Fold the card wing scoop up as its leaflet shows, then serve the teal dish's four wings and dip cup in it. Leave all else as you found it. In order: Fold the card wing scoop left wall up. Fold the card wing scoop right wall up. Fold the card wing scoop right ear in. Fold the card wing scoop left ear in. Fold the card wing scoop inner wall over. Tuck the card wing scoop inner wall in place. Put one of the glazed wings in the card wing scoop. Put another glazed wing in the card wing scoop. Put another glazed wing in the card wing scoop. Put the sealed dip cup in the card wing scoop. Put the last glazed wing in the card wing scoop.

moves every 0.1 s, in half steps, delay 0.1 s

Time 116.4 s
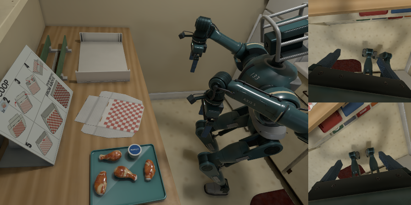C543 R567641478499600499510501600110e592619541 L569654388500600500510500600110e630602344

hold
R500496500 L500494500
R500482500e500482500 L500482500e500482500
R500466500e500464500 L500466500e500464500
R500454500e500456500 L500456500e500456500
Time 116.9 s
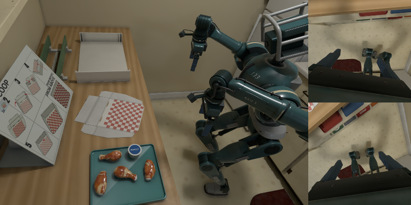C543 R567637478499600499510501600110e592615541 L569649388500600500510500600110e630598344

R500448500e500452497 L500448500e502454501
R500450500e501454498 L500450500e502454501
R500456500e500458500 L500456500e500458500
R500460500e500460500 L500462500e500460500
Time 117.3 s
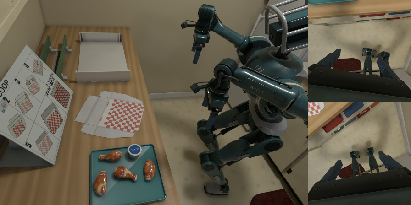C543 R567627478499600499510501600110e593607541 L569640388500600500510500600110e630590344

R500460500e500460500 L500462500e500460500
R500466500e499462502 L500466500e498462499
R500480500e499474504 L500480500e498472496
R500496500
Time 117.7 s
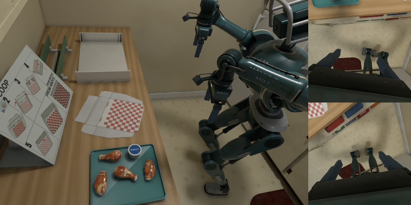C543 R567619478499600499510501600110e592598541 L569632388500600500510500600110e630582344

L500500500
hold
hold
hold
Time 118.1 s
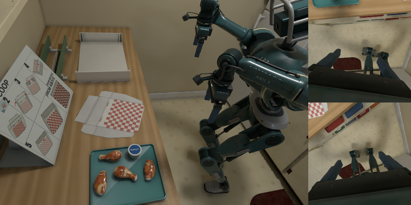C543 R567619478499600499510501600110e592597541 L569632388500600500510500600110e630580344

B503501499
B510503498
B521506496
B533509494
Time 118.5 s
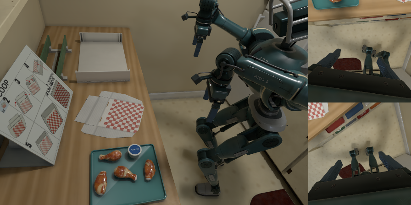C543 R565619478499600499510501599110e591597541 L566632388500600500510500600110e628580344

B544511491
B551513490
B556515489
B560516488
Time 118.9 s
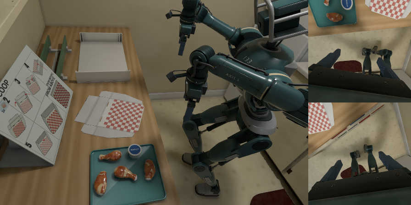C543 R541619478499600499513501599110e569597540 L540632388500600500513500599110e599580341

B562516487
B562516488
B558515489
B553514489
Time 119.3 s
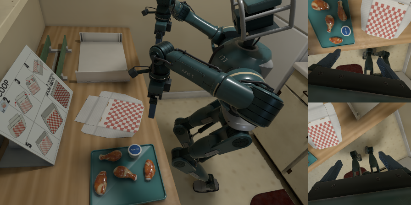C543 R517619478499600499516501599110e550597540 L513632388500600500516500599110e575580340

B546512490
B538510492
B528507495
B517505497
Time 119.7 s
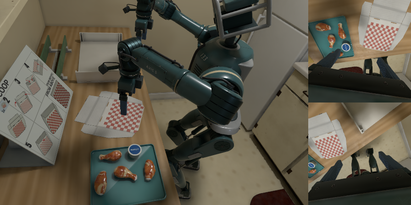C543 R498619479500600499519501598110e531597540 L491632389500600500519500598110e550580339

hold
hold
hold
hold
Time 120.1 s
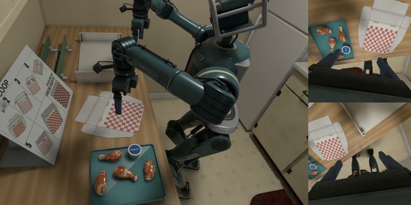C543 R496619479499600499519501598110e527597540 L488632389500600500519500598110e545580339

hold
hold
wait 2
L500500497
L500500494500498500500
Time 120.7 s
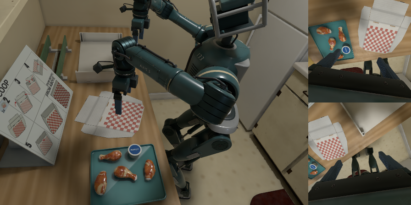C543 R496619479499600499519501598110e527597540 L488632389500600500519500598110e545580339

L502498488502496501500
L501498483502494501500e514502493
L501498477502492501500e516500493
L502498473500492503500e519506490
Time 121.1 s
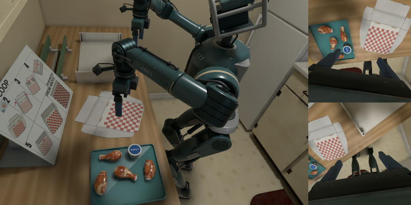C543 R496619479499600499519501598110e527597540 L488631386499600501516499599110e547581338

L504500467500490503500e523510485
L505502463502488501500e524512484
L505502460504488501500e527514483
L506504458506488502500e528518482
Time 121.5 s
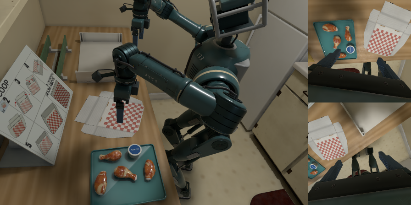C543 R496619479499600499519501598110e527597540 L489631377497600503507497600110e553584334

L508506460506488502500e530522480
L509510461504486501500e527526481
L509516461507486501500e527530481
L510518464508488499500e527534481
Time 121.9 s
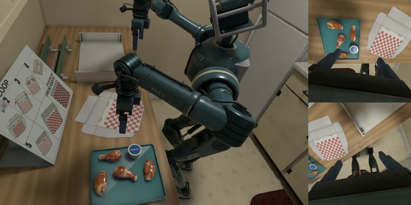C543 R496619479499600499519501598110e527597540 L491634368495600508496492600110e559590329

L510522469508490499500e521538481
L508526475508492499500
L508528481511492499500e513544485
L506532487513494497500e509546486
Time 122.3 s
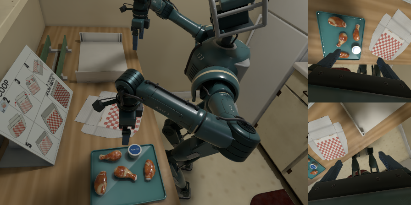C543 R496619479499600499519501598110e527597540 L492638363495599514490485598110e563597326

L502534494510496498500e502546488
L499534502510500498500e495548491
L497534510510502498500e487548494
L493532515508504496500e483544496
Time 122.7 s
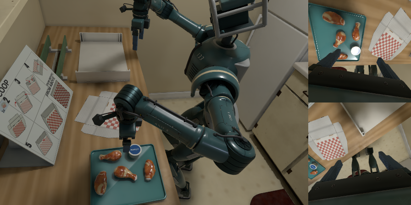C543 R496619479499600499519501598110e527597540 L493645361496597523487477596110e564607323

L490530521507506495500e476540498
L488528527505508497500e470534501
L487524531504510498500e467530501
L486520532501510498500e466526506
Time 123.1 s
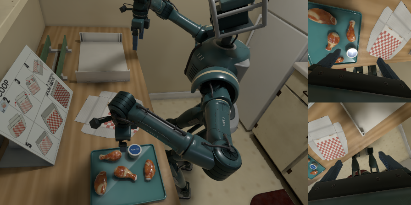C543 R496619479499600499519501598110e527597540 L491652366500596528491472596110e558616323

L485514534500512500500e462522508
Re500498500 L483512536497514500500e463512510
Re500500500 L483508533494514500500e461504512
L483502533493514502500e458500512
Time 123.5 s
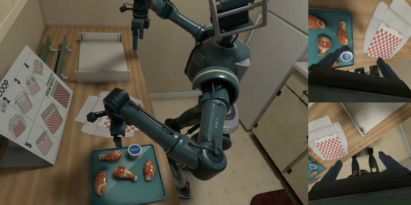C543 R496619479499600499519501598110e527597540 L487655374503596527500473596110e551621325

Re502500501 L483500530492512501500e462494515
L485500527492512501500e464488514
Re500498500 L485494521490510502500e468484513
L487494518487510503500e473482514
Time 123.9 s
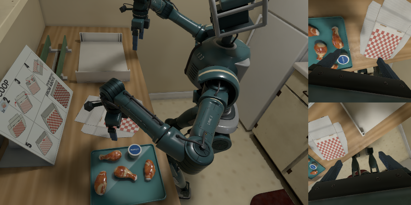C543 R496619479499600499519501598110e527596540 L484655381505598520510480597110e541618329

L487492512486510504500e476482513
L489492509487508503500e478478513
L489490507489506504500e483478511
L491488505489504504500e487476510
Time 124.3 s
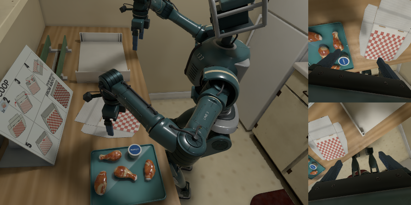C543 R496619479499600499519501598110e527597540 L481654383504599511516488598110e537615331

L492490504489504504500e487480510
L492490501490504502500e492482506
L493492499493504502500e491486508
L496492499493502502500e496486505
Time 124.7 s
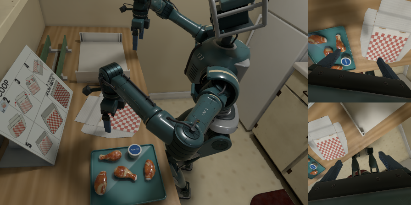C543 R496619479499600499519501598110e527597540 L479652383501600504519496598110e534611333

L497494500493502502500
L497494500
hold
hold
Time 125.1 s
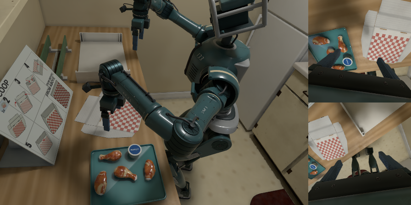C543 R496619479499600499519501598110e527597540 L479650383500600500521500598110e533608334

hold
R496512489497500503460e502496501 L500504500499500502460
R492528478495500506460e505492504 L500508500499500502460
R488546464494500510460e505490504 L500514500500500500460
R483562449490502515460e497504497 L500516500500500500460
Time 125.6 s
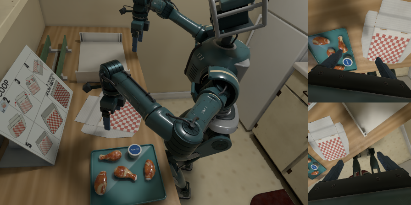C543 R495622477497600498519503598097e527596540 L479651384500600500521500598095e533609334

R478574439486502517460e488526493 L500520497500500500460
R477580437486500517460 L500526497500500500460
R477580434486502520460 L500528500500500500460
R477580431486502520460 L500530500500500500460
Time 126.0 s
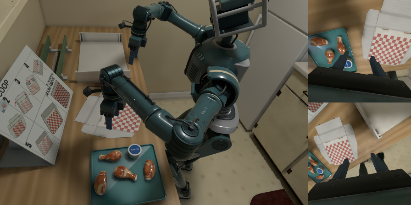C543 R489639463483598488519515597056e524602537 L479657383500600500521500598054e533610333

R477580431486500520460 L500530500500500500460
R477578434486500520460 L500526500500500500460
R480572436485502518466 L502522501
R481564442486502517500 L500518500
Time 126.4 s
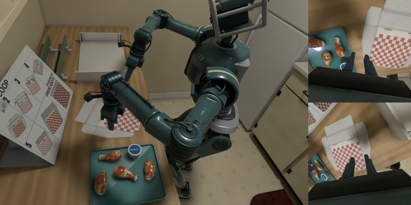C543 R484655450471594481517525595025e521609532 L479662383500600500521500598023e533612333

R485548456491500514500 L500512500
R489532470494500508500 L500510500
R494516485496502505500
hold
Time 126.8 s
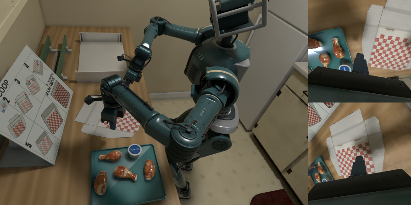C543 R481666440462589474515533593000e519616527 L479665383500600500521500598000e533612333

hold
hold
hold
R492526491500498500500
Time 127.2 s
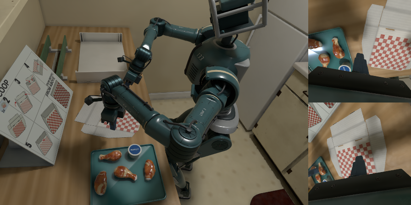C543 R481666439461588474516534593000e519617527 L479665383500600500521500598000e533612333

R484554482
R485570480
R489568485
R495552493
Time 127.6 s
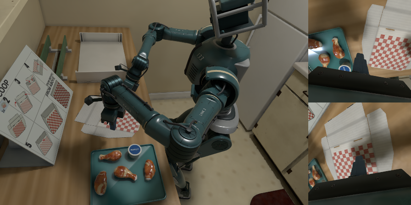C543 R478678436462589474515534593000e519622523 L479665383500600500521500598000e533612333

R501534498
R511516496
R524514494
R543514486500502497500
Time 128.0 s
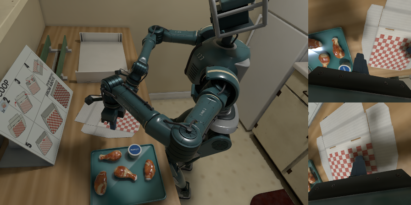C543 R478683435460588474515535593000e519626522 L479665383500600500521500598000e533612333

R555514484501504496500
R559514482501504496500
R559514482501504496500
R550514484
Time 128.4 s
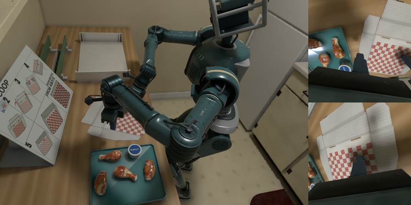C543 R489683432459588475518535592000e518625519 L479665383500600500521500598000e533612333

R537514490
R524514494501500496500
hold
R513514497
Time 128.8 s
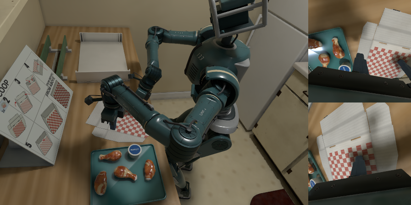C543 R492683430458587476519535592000e518625518 L479665383500600500521500598000e533612333

hold
hold
R507516498 L501500474500498500500
R503518500501500496500 L500508453501496498500
L501550464
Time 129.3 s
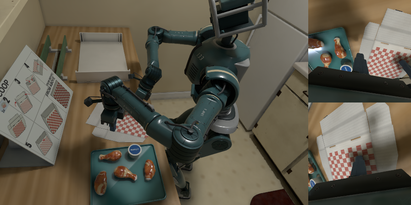C543 R493683430458587475519535592000e518625518 L479665380500600500519500598000e535613332

L499592489
L498586499500500500500e496512502
L500560500e495504503
L499538502
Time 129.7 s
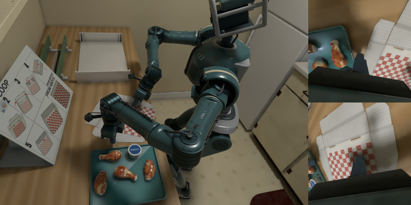C543 R493683430458588476519535592000e518625518 L479681377500600500518500598000e537616331

L499526504
L501514511
L503506518
L503506524
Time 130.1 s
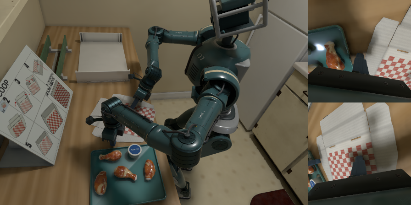C543 R493683430458588476519534592000e518625518 L479685378500600500518500598000e536617331

L503506521
L504506517
hold
hold
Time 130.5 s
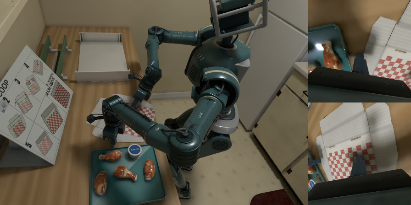C543 R493683430458588476519534592000e518625518 L479685379499600498518502598000e534617332

L503498515
L503488513
L503480513
L504476514
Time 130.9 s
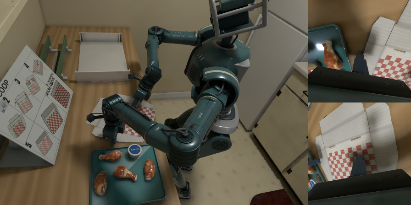C543 R493683430459588476519534592000e518625518 L479683380500600499518501598000e535616332

L503476515
L503480513
L500498500
L497518487
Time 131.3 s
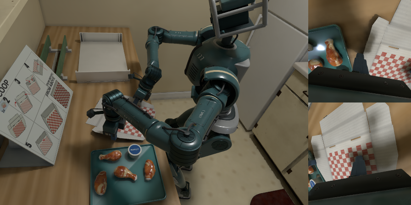C543 R493683430459588476519534592000e518625518 L480679381500600499519501598000e535616332

L497530487
L500532494
L502520504
L500504513503500500500
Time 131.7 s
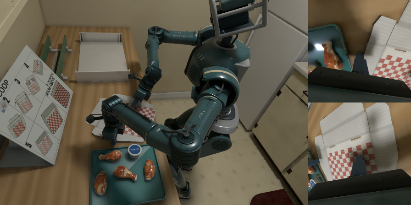C543 R493683430459588476519535592000e518625518 L480685379500600500518500598000e535617332

L500492516515500497500
L501482517531500494500
L503478524538500492500
L506478531538500492500
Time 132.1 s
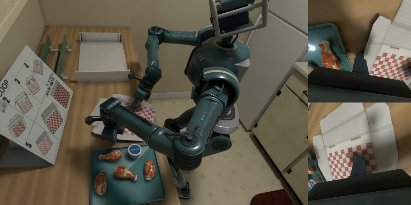C543 R493683430459588476519534592000e518625518 L480682381503599514518486597000e537618330

L506478542531500494500
L509484552522500495500
L510494560e485492508
L509500557502500501500e481486510
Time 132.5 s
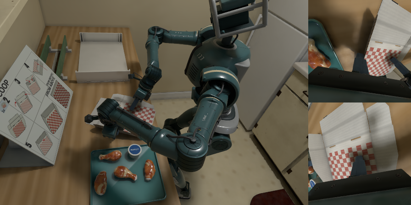C543 R493683430458588476519535592000e518625518 L481678389506594532517467593000e539618329

L509508552492500504500e472492515
L507516545487500503500e465496520
L504522532492500501500e473496517
L503526521
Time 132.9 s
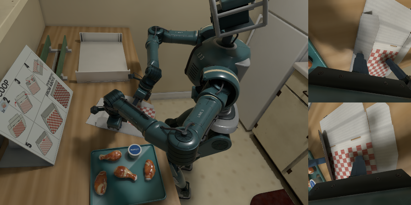C543 R493683430459588476519534592000e518625518 L483680399505597526517474595000e533616333

L501522514
L501520508
L501520508
hold
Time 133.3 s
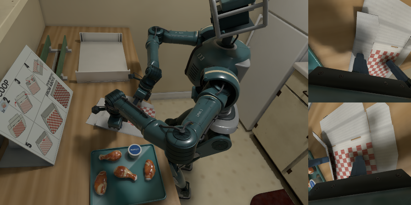C543 R493683430458588476519534592000e518625518 L483681400504597525517474595000e532616334

hold
hold
hold
hold
